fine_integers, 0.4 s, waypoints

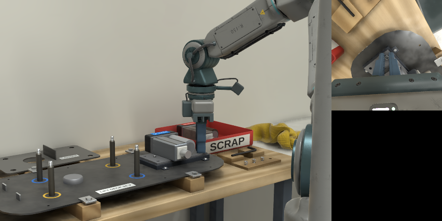R 563 -90 860, 0 0 -100, -89 46 0, 9. Camera -495 608 1192, 85 -49 -19, -49 -87 0
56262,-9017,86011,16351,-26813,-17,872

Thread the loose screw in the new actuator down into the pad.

56374,-9049,86097,11837,-29050,-12,0
